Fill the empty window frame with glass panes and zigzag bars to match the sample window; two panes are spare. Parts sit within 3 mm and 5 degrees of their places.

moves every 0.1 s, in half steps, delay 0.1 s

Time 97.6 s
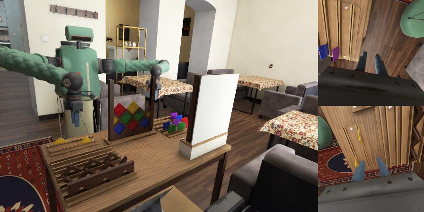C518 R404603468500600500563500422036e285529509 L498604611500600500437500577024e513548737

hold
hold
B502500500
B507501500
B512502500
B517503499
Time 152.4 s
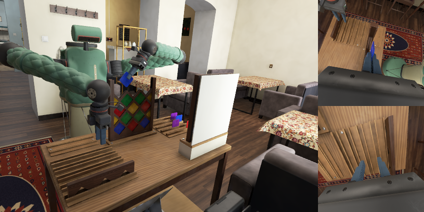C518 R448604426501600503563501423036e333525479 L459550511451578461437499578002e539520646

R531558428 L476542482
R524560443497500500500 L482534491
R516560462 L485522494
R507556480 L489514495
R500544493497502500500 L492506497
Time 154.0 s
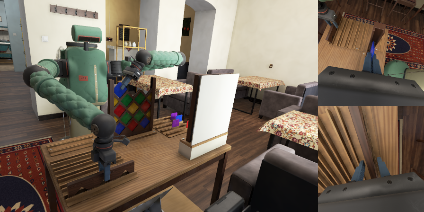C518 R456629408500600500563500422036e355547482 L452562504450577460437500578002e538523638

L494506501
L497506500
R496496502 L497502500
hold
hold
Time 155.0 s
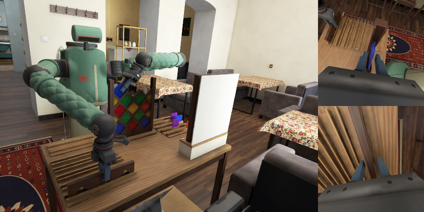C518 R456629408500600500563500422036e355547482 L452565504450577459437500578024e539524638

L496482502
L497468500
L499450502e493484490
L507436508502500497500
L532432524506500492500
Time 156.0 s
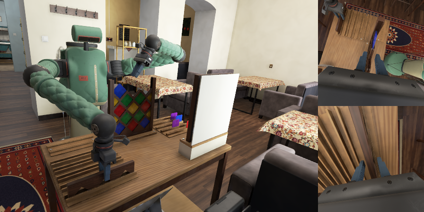C518 R456629408500600500563500422036e355547482 L471545515460586467437500578024e538516648

L595488557514500481500e501494536
Re532518511 L596490558517500480500e502498531
L597498557517500480500e504504525
L597508557517500480500e504506525
L595524553515500479500e505512521
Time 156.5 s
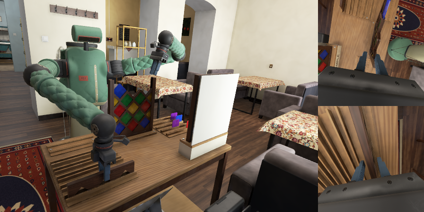C518 R456629408500600500563500422036e355547482 L497543530475595480437500578024e539515661

L589538548515500479500e505516516
L581558545518500479500e506518509
L576572541518500479500e506520505
L570580536517500477500
L565582533515500479500
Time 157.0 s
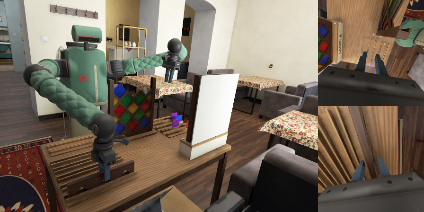C518 R456629408500600500563500422036e355547482 L520557542492600494437500578024e541519670

L562582531515500479500
L560584529517500480500
L560584527517500480500e505518486
L561584528514500481500e505520484
L561584528514500481500e505520484
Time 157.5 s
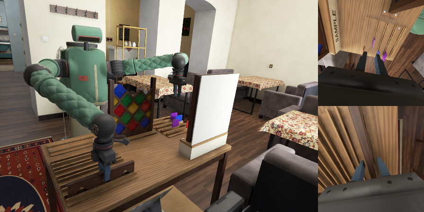C518 R456629408500600500563500422036e355547482 L538581550510599509437499578024e542525672

L560582527514500481500e505522479
L557582524514500481500e505520476
L557582524513500482500
L555586523512500484500
L552586523511500485500
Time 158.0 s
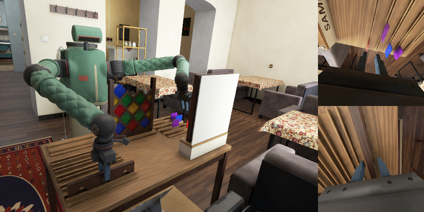C518 R456629408500600500563500422036e355547482 L554604556526594521437499578024e543530671

L540578520508500489500e504522468
L530570517506500492500
L519558511502500494500
L510550510
L504538508
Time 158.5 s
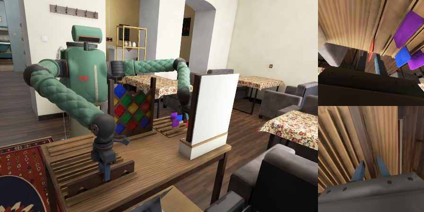C518 R456629408500600500563500422036e355547482 L563624560532591527437500577024e544536668

L502522504
L500510503
hold
hold
hold
L497496500500500500476
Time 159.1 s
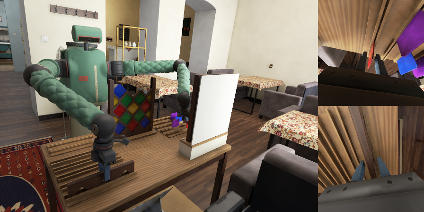C518 R456629408500600500563500422036e355547482 L564629561533591527437500578024e545539668

hold
hold
hold
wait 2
L497488500
L497478500
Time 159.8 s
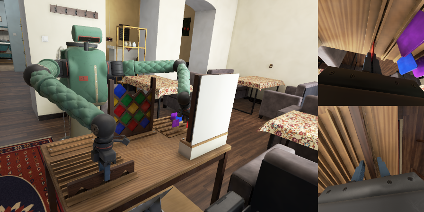C518 R456629408500600500563500422036e355547482 L564630561533591527437500578002e545539668

L494462501e498486486
L490446500
L477432501498500503500
L457424501494500508500
L437420501492500511500
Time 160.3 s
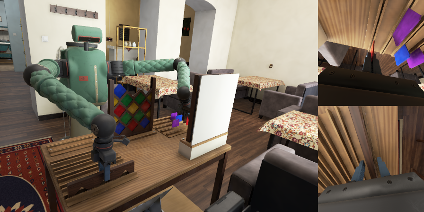C518 R456629408500600500563500422036e355547482 L562619561532591526437500578002e544536670

L421418499489500515500e497484510
L416422500488500516500e496480509
L411422496487500518500
L406420496487500518500
L407422499487500518500
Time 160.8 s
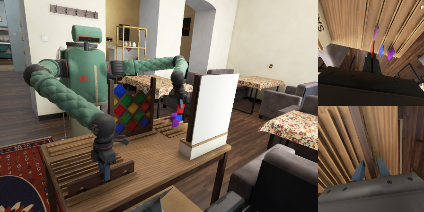C518 R456629408500600500563500422036e355547482 L542599561520597516437500578002e543531678

L407424499487500518500
L404426496486500519500e497484498
L405426495486500519500e496480495
L403424491486500519500e497480488
L403428486487500518500e497480478
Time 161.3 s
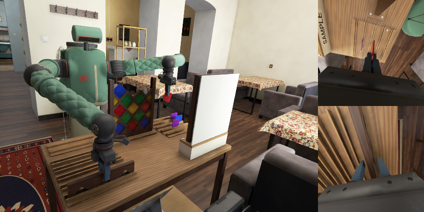C518 R456629408500600500563500422036e355547482 L518579560504600503437500578002e542527682

L402432478488500516500e498478469
L402438468488500516500e496474458
L402444458488500516500e495468446
L403448446489500515500
L410452434489500515500
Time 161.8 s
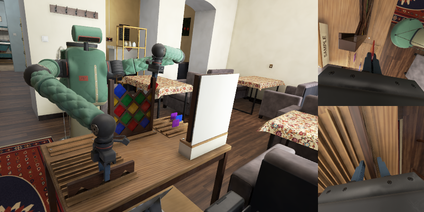C518 R456629408500600500563500422036e355547482 L493563553490599492437500578002e541520676

L416458421489500515500
L425462413488500513500e487474406
L437470409489500512500e486478408
L450482409489500512500e486488411
L469502420493500510500
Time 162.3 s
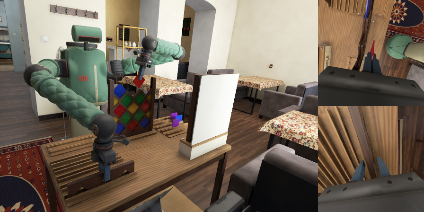C518 R456629408500600500563500422036e356547482 L473552532479596483437500578002e538512656

L485520437494500508500
L494530458
L495532479
L496524495497498500500
L497516500
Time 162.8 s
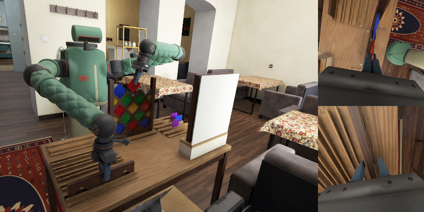C518 R457629408500600500563500422036e355546482 L469558518473594479437499578002e536513644

L497506500
hold
L497498500
hold
hold
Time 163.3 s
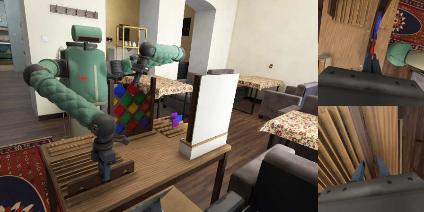C518 R456629407500600500563500422036e355546482 L469561518473594478437500578002e537514644

L496504502
L494510501
L497510500
L497508500
L497508500
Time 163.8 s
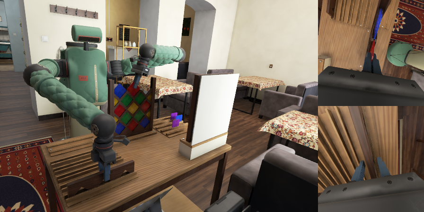C518 R456629408500600500563500422036e355546482 L469563518473594478437500577002e537515644

L496506502
hold
hold
hold
L497500500500500500522
hold
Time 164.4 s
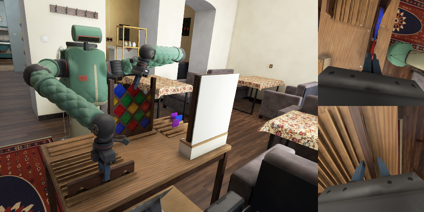C518 R456629408500600500563500422036e355546482 L469564518473594478437500578002e537516644

hold
hold
L496488502
L496476502
L499458502
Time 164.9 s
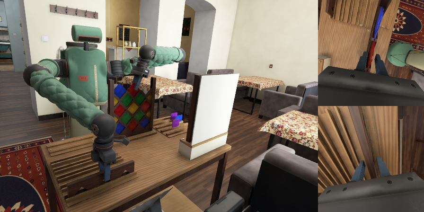C518 R456629408500600500563500422036e355546482 L469564518473594478437500578024e537516644

L502442504e492482491
L514432518
L536428539499500502500
L556440556498500503500
L569456565498500503500
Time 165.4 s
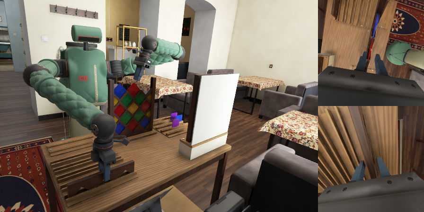C518 R456629407500600500563500422036e355546482 L473550522473594478437500577024e537512650

L575472570498500503500
L573484569496500505500e513534574
L573498569496500505500e512540575
L573514569498500503500e510546574
L571534565496500505500e509554569
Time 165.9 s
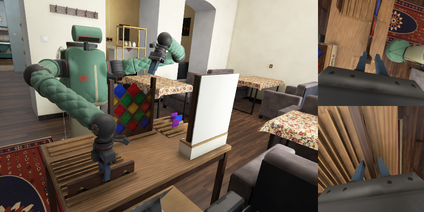C518 R456629408500600500563500422036e355547482 L493544539469592475437500577024e541520673

L565548557496502505500e507556565
L561560552496502505500e503554560
L558566550496500505500e500550554
L556568549496498505500
L554570547498500503500
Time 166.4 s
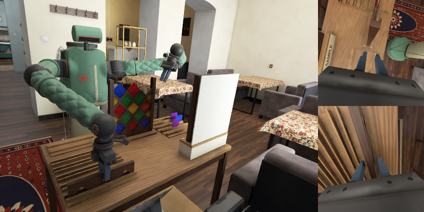C518 R456629408500600500563500422036e355547482 L512558555464589472437500578024e542535694

L554574545496500505500
L554576545496500505500
L554574545495500504500
L552572543495500504500
L552576543496500505500
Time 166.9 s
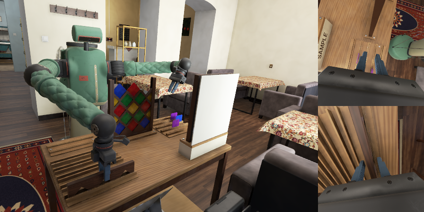C518 R456629408500600500563500422036e355547482 L527578567460586468437500578024e539547710

L552576543496500505500
L552576543496500505500
L550576544496500505500
L548580540495498504500
L544584538495498504500
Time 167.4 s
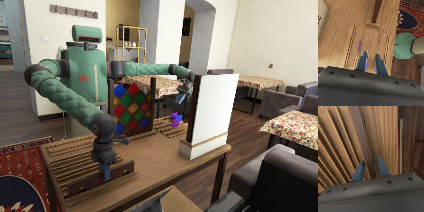C518 R456629408500600500563500422036e355547482 L542600579456583465437499578024e535555721

L535582530498500503500
L521576518498500503500
L507568508
L496560499
L489542495
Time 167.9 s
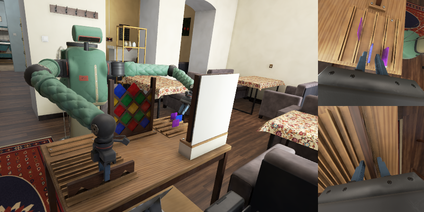C518 R456629408500600500563500422036e355547482 L550622585453580462437500578024e534558725

L489528495
L494516498
hold
hold
L497496500
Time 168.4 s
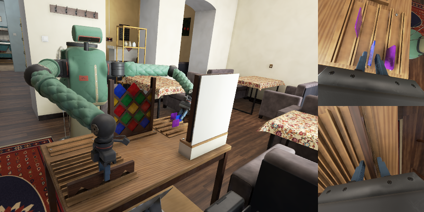C518 R456629408500600500563500422036e355547482 L548630584453580462437500578024e535559723

hold
L497496500500500500476
hold
hold
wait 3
L497490500
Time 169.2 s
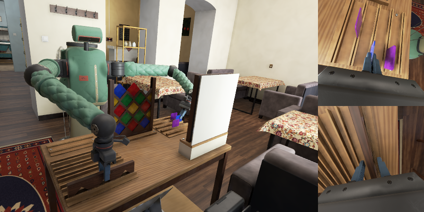C518 R456629408500600500563500422036e355547482 L548630584453580462437500578002e535559723

L497478500
L496464499
L492450497
L482436491502500497500
L466426485506500492500
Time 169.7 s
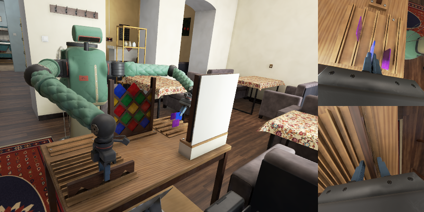C518 R456629408500600500563500422036e355547482 L548622583454580462437500577002e534558724

Re529522511 L452422477507502490500e513480472
L440420471508502489500
L434422469512500487500
L429426465512500487500
L429426465511500485500
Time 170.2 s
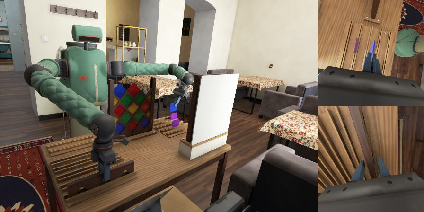C518 R456629408500600500563500422036e355547482 L533602576463588470437500578002e536554720

L429428465512500487500e520460435
L429428465512500487500
L424422462512500487500
L421424462511500485500
L426432463511500485500
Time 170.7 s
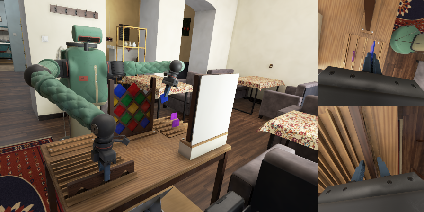C518 R456629407500600500563500422036e355547482 L515583566475595480437500577002e540544705

L426430463512502487500
L427434461512502487500
L425436457512500484500e501430397
L423438456512500484500e493424388
L424440452513500485500e488426385
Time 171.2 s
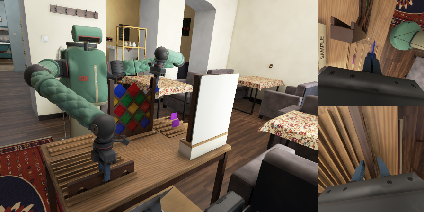C518 R456629408500600500563500422036e355547482 L495566555488599490437500578002e542529682

L427444447513500485500e480430379
L435446437513500482500
L447450427513500482500
L468460422513500482500
L497476426512500484500
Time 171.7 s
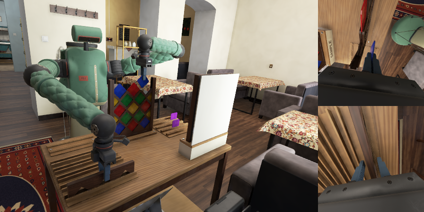C518 R456629407500600500563500422036e355547482 L479553538503600503437500578002e536509652

L518500449509500487500
L526526482e495506466
L524538505
L518534513
L508522509
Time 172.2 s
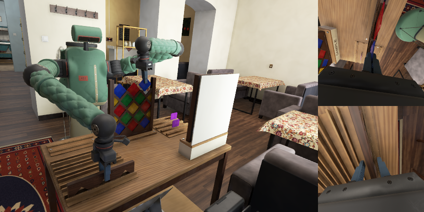C518 R456629408500600500563500422036e355546482 L484557530511599509437500578002e532505640

L502512507501500498500
L498506503
hold
hold
hold
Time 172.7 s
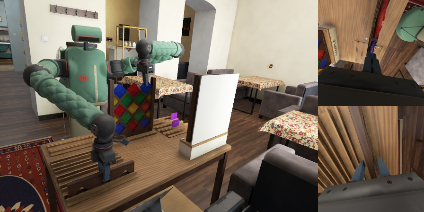C518 R456629407500600500563500422036e355547482 L485561531511599509437500578002e533507640

L499496502
hold
L499502502
L498506503
L499508504
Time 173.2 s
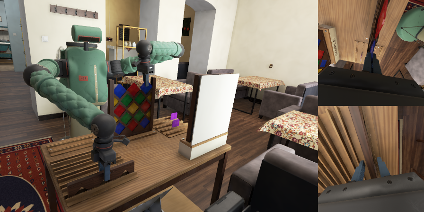C518 R456629408500600500563500422036e355547482 L486561531511599509437500578002e533507641

L498506503
L499506502
L497506500
hold
hold
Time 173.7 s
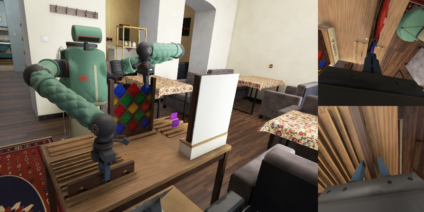C518 R456629408500600500563500422036e355547482 L486564531511599509437500578002e534508641

hold
R496496502500500500464 L496498502500500500522
hold
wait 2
L497496500
hold
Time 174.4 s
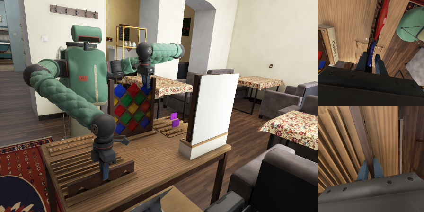C518 R456629408500600500563500422016e355547482 L486564532511599509437500578024e534509641

R496490502 L497488500
R496480502 L497476500
R496464505 L498458503
R498448509 L498438506
R497432520 L502424524499500502500
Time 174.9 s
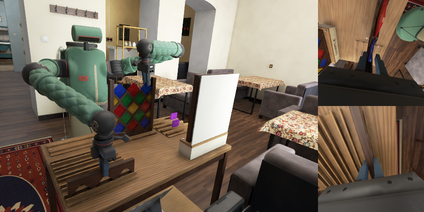C518 R456624408500600500563500422016e354545482 L486558532511599509437500578024e534507642

R500422537 L510422550498500503500e504488542
R502414551 L525438578496500505500e512502571
R503414564 L532466595496500505500
R504418572501500498500 L538494600496500505500
R504420575 L541514597496500505500
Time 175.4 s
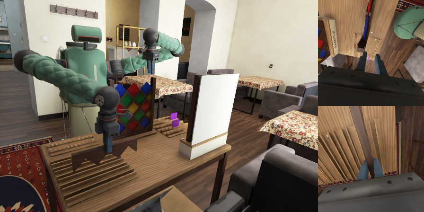C518 R457604420500600499563500422016e347530481 L492544549507600506437500578024e536506659

R503420577 L542526595496500505500
R505422578 L542532595496500505500
R504422580503500500500e499458514 L538534590496500505500e507562595
R505424581e501458516 L534532579496500505500e501558583
R505424581e504462515 L527526567498500503500e499552566
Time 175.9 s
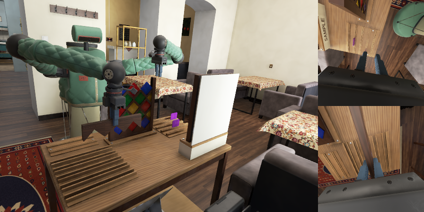C518 R459581443501600500563500422016e338511484 L505554576502600501437500578024e540526693

R505426581e507464515 L523522554500500503500e497542552
R505426581e507464518 L516518539500500503500
R507428582503500500500e509466519 L510512527499500502500
R507428585e510466520 L506506519
R507428585501498498500e515466521
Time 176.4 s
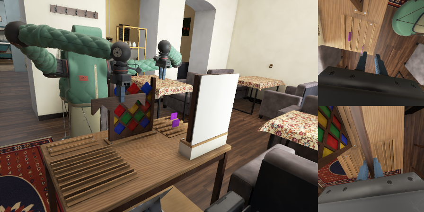C518 R461564463501600501562500422016e336501488 L510558586500600500437500578024e539533704

R507430585
R509430586501500498500
R509432586
R509432589
R509432589
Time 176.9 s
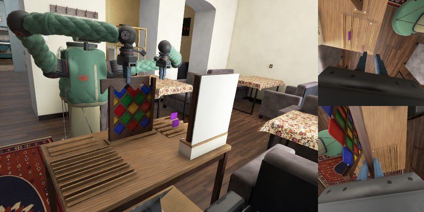C518 R464547486502600501563500422016e336489494 L510559586500600500437500578024e539534705

R510434592503500500500
R509440589
R506450579501500498500
R506464574
R504478565501500498500
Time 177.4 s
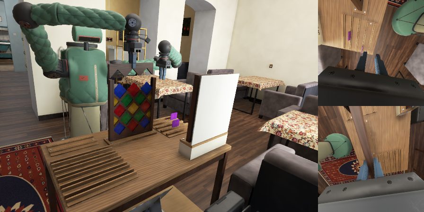C518 R467532508503600502563500422016e338479502 L510559586500600500437500578024e539534704

R503496550
R500514530
R498518513
R498514503
R497506500
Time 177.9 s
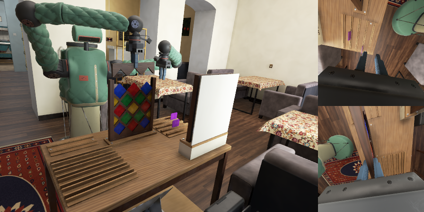C518 R469534518503600502563500422016e340477504 L510559586500600500437500578024e539534704

R496502502
hold
hold
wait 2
R496496499
hold
